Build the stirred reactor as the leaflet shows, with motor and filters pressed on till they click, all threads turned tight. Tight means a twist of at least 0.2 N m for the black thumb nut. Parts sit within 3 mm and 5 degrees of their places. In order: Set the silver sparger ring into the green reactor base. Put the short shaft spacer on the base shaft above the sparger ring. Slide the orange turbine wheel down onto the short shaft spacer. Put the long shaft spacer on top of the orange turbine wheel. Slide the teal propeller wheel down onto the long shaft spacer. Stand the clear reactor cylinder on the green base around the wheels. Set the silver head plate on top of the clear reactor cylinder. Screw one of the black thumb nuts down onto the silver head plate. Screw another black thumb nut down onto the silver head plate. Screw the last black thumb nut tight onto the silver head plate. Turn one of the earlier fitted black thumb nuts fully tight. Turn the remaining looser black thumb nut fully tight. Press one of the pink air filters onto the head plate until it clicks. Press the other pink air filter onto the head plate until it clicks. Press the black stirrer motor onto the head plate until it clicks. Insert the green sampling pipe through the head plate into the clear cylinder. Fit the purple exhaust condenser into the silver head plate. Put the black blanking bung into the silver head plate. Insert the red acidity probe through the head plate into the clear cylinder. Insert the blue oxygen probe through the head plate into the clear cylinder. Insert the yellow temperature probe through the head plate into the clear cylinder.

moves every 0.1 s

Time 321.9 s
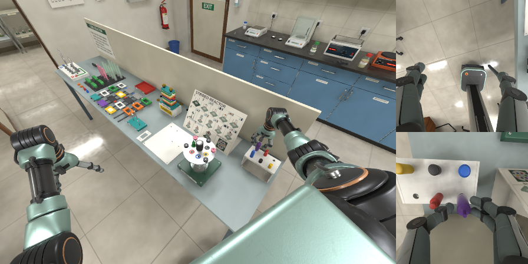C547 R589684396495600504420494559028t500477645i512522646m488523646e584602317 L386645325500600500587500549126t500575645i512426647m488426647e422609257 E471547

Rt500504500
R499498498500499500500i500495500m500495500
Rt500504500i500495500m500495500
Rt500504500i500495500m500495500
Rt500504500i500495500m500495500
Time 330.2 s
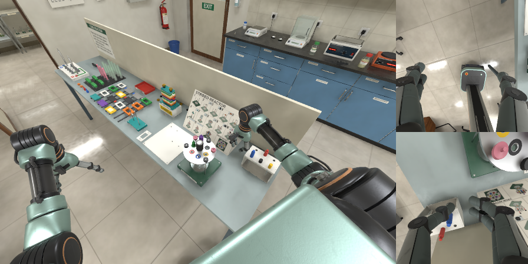C547 R554667378497600505446494584024t500478645i512520647m488520647e586612303 L386645325500600500587500549126t500575645i512426647m488426647e422609257 E471547

R550514482500525501500
R550516485500526501500
R550519490500527500500
R548523495500528500500
R542525501500527500500
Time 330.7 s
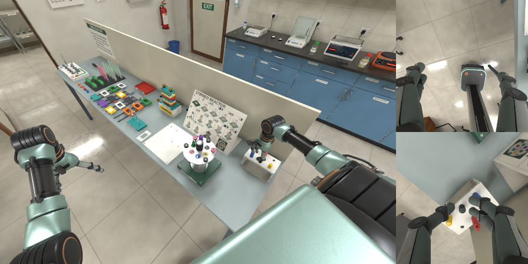C547 R580678374499600506491494599024t500478645i512520647m488520647e605600297 L386645325500600500587500549126t500575645i512426647m488426647e422609257 E471547

R535525504500524500500
R522520503500516500500
R512514501500508500500
R504506500500503499500
hold
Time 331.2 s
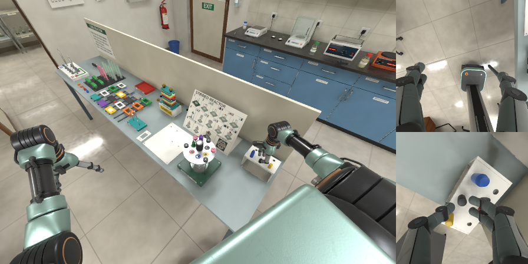C547 R588686375501600505511495599024t500478645i512520647m488520647e603602297 L386645325500600500587500549126t500575645i512426647m488426647e422609257 E471547

hold
hold
R500505498
R500511498
R500514498
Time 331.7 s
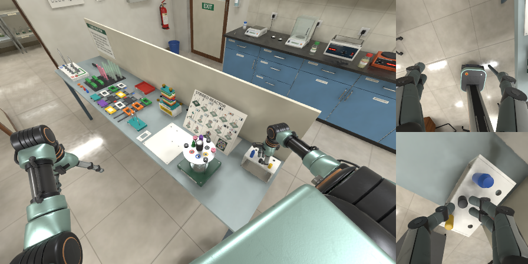C547 R588689375501600505511495599024t500478645i512520647m488520647e601604297 L386645325500600500587500549126t500575645i512426647m488426647e422609257 E471547

R499513499501500500500
R499508498
hold
hold
Rt500504500i500496500m500496500
Ri500495500m500495500
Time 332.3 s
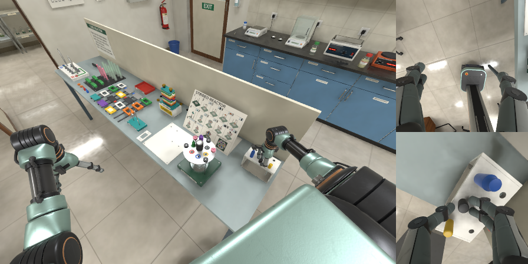C547 R588693375501600506511494599023t500479645i512520647m488519647e599606297 L386645325500600500587500549126t500575645i512426647m488426647e422609257 E471547

Rt500504500i500495500m500495500
Rt500504500i500495500m500495500
Rt500504500i500495500m500495500
Rt500504500i500495500m500495500
Rt500502499i500498499m500498499
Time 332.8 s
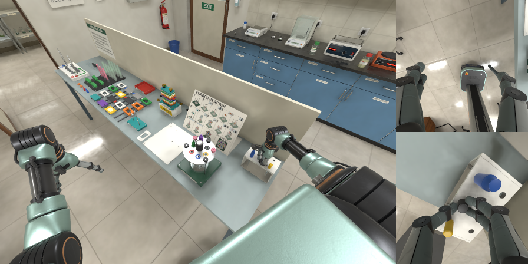C547 R588692375501600506511494599012t500484646i512514647m488513647e599606297 L386646325500600500587500549126t500575645i512426647m488426647e422609257 E471547

Rt500506497i500496497m500496497
Rt500510495i500493496m500493496
hold
Ri500493498m500493498
hold
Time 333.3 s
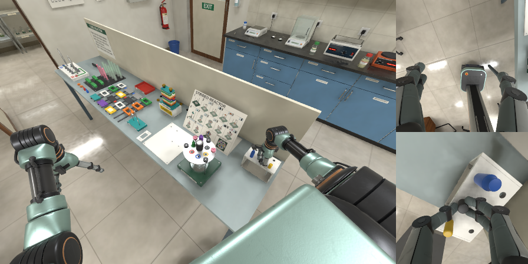C547 R588693375501600506511494599010t500485644i512513646m488513646e599606297 L386645325500600500587500549126t500575645i512426647m488426647e422609257 E471547

Rt500509497
hold
hold
R500492499
R498484499
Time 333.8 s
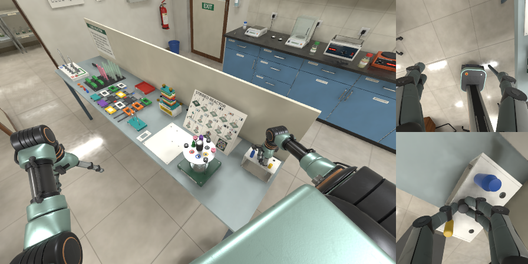C547 R588692375501600506511494599010t500485645i512513646m488513646e600606297 L386646325500600500587500549126t500575645i512426647m488426647e422609257 E471547

R489474497500501500500
R476469495500502500500
R461469497500503500500
R450475500500504500500
R444482507500504501500
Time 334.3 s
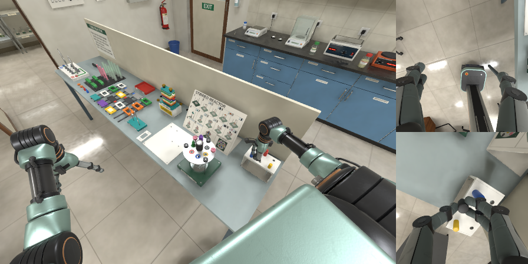C547 R574679375501600506515494599010t500485645i512513646m488513646e600605298 L386645325500600500587500549126t500575645i512426647m488426647e421609257 E471547

R443486514500504500500
R445488518500504500500
R445488521500504500500
R447488520500503500500
R447488518500503500500
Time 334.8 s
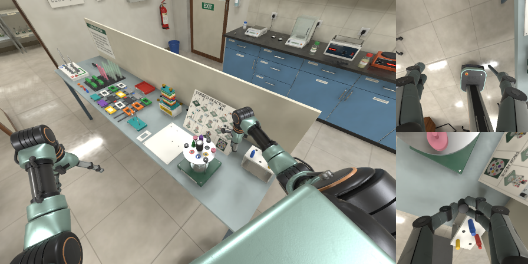C547 R546673384501600506522494597010t500485645i512513646m488513646e574616306 L386646325500600500587500549126t500575645i512426647m488426647e422609257 E471547

R446488515500503500500
R444489511500503500500
R447493504501503500500
R451498499501503500500
R467503497
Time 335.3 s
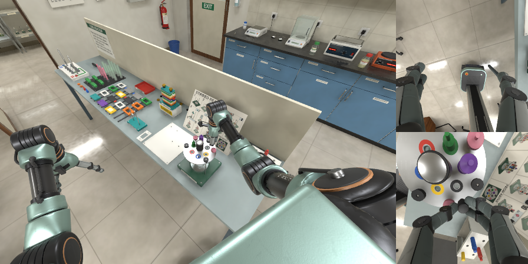C547 R519669389502600506527494596010t500485645i512513646m488513646e549616312 L386646325500600500587500549126t500575645i512426647m488426647e422609257 E471547

R481506497500501500500
R494505498
hold
hold
hold
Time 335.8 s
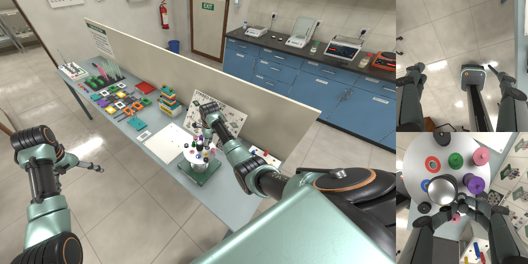C547 R514671389502600506528494596010t500485645i512513646m488513646e544616312 L386646325500600500587500549126t500575645i512426647m488426647e422610257 E471547

hold
hold
R500500498
R500502498
R500504498
R500505498
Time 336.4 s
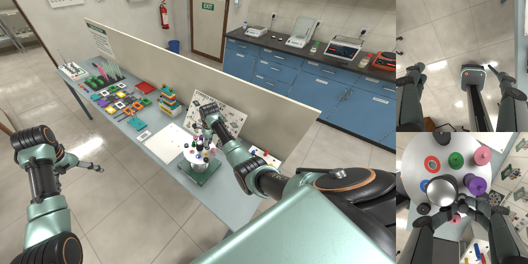C547 R514673389502600506528494596010t500485645i512513646m488513646e544616312 L386646325500600500587500549126t500575645i512426647m488426647e422609257 E471547

R500504498
R500503498
R500504499
R500504499
R500503499
